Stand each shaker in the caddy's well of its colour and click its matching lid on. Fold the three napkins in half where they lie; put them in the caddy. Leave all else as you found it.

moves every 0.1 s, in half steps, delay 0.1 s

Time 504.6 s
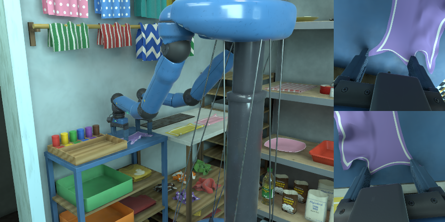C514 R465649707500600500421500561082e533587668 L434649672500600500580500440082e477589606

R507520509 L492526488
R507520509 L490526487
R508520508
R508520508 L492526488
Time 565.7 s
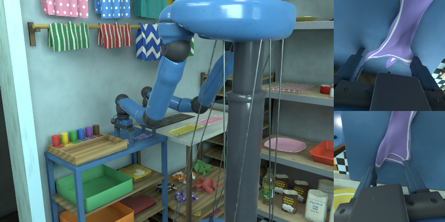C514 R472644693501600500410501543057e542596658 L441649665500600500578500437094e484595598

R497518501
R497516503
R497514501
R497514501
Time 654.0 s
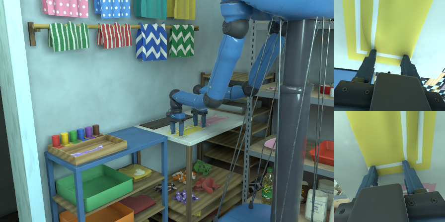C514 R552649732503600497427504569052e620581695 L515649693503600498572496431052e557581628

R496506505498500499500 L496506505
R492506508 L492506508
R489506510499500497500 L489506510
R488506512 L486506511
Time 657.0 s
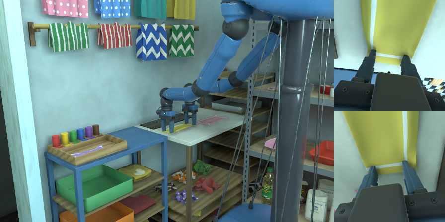C514 R539648745504600497427505569052e602569707 L502648706503600497572495431052e544570644

R502482501 L501482498
R503478497 L503478497
R505476493501500503504 L504476495501500503504
R511478490503500503500 L511476490503500503500
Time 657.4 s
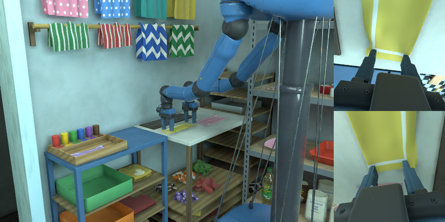C514 R539644745503600497427505569052e603570706 L502644706503600497572496431052e545571643

R518480484503500503508 L519480482503500503507
R522486479503500503500 L522486479503500503500
R523492477503500503500 L522492479503500503500
R516496483 L518498484
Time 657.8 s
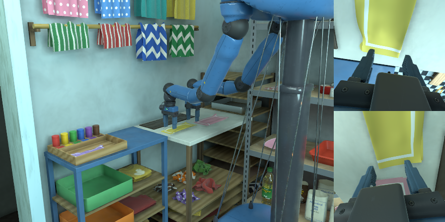C514 R543641741500600499427501569060e610575702 L506640702500600499572499431059e550576637

R510500491 L510500491
hold
hold
hold
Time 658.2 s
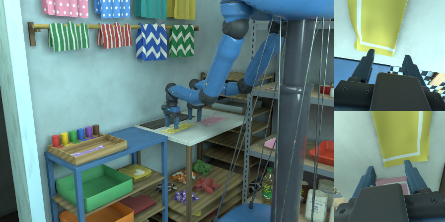C514 R545640739500600500427500569060e614578699 L508640700500600500572500431059e552578634

hold
R504508495502500501500 L504510495502500501500
R508518491503500503500 L508520492504500502500
R508524491 L508524492
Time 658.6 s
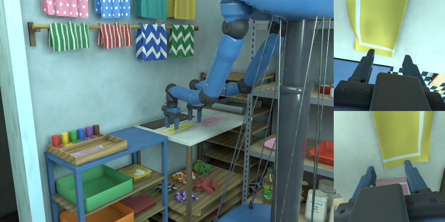C514 R545642739499600500427499569060e614578699 L508642700499600501572501431059e552578634

R508524492 L507522494
R504522495 L506520496
R503518499 L503518497
R500514500 L501516498
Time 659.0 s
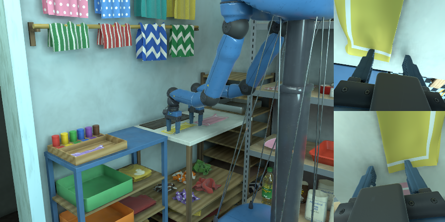C514 R547647738499600501427498569060e616579697 L509647699499600501572501431059e554579632

R500512500 L500512500
R500508500 L500506500
R500504500500500500495 L500504500500500500496
R499504502 L497504501
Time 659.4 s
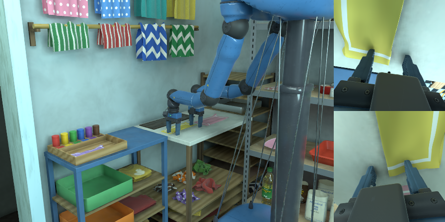C514 R547649738498600501427498569060e616579697 L509649699499600501572502431059e554579632

R497504503501500498490 L497504503500500500491
R496504505 L496502505
R497504503498500499495 L493502506500500500486
R496504505 L494502504
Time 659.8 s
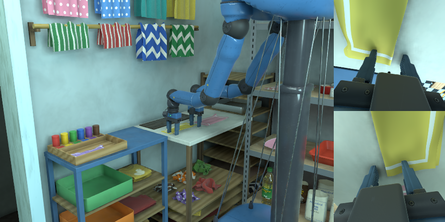C514 R546649738499600502427498569045e615578698 L509649699499600502572502431045e553579632

R497504503500500500495 L496502505498500499496
R496504505 L496502505
R497504503498500499495 L497504503500500500495
R496504505 L494504504
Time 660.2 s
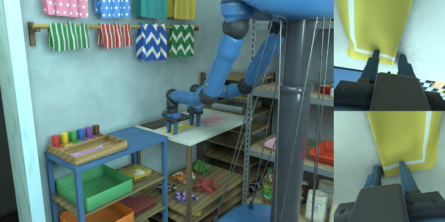C514 R545649739498600501427498569035e614578699 L508649700499600501572502431035e552578634

R496504505500500500496 L494504504500500500495
R496504505 L494502504
R496504505499500497495 L496502505498498499496
R496504505 L495504507
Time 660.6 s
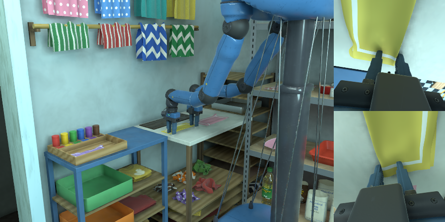C514 R544649740498600501427498569025e613577699 L507649701499600501572502431025e552578634

R497504503500500500497 L496504505500500500496
R496504505 L494504504
R497504503
R497504503
